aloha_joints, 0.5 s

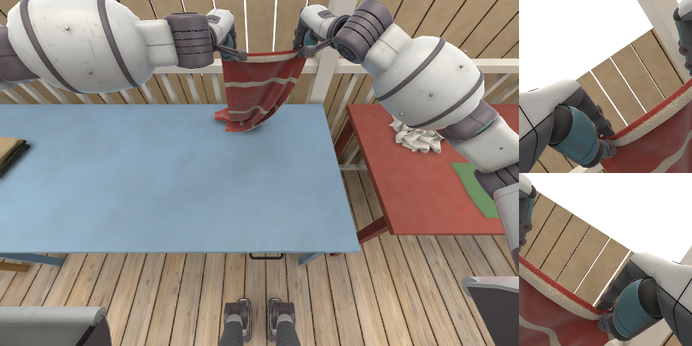R joints 68 46 -49 114 26 -57 46, 790 -125 1193, 52 16 -84, 81 23 54, 0, tips 18 45 153, 30 64 155, 3 65 155. L joints 104 47 -95 118 18 -65 85, 771 92 1191, 54 -6 -84, -84 9 -54, 0, tips 22 -44 154, 31 -65 155, 6 -61 155. Torso joints 539. Base. Head 0 58. Camera 134 0 1503, 53 0 -85, 0 -100 0
[1.815, 0.827, -1.667, 2.061, 0.318, -1.131, 1.492, 0.00, 0.022, -0.044, 0.154, 0.031, -0.065, 0.155, 0.006, -0.061, 0.155, 1.185, 0.799, -0.860, 1.993, 0.462, -0.988, 0.804, 0.00, 0.018, 0.045, 0.153, 0.030, 0.064, 0.155, 0.003, 0.065, 0.155, 0.539, 0.000, 0.000, 0.000, 0.001, 1.012]

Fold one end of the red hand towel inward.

[1.913, 0.832, -1.621, 1.943, 0.376, -0.972, 1.399, 0.00, 0.026, -0.082, 0.137, 0.028, -0.040, 0.143, 0.007, -0.049, 0.148, 1.311, 0.707, -0.830, 1.914, 0.418, -1.042, 0.805, 0.00, 0.026, 0.083, 0.136, 0.028, 0.037, 0.142, 0.007, 0.051, 0.148, 0.540, 0.000, 0.000, 0.000, 0.002, 1.012]
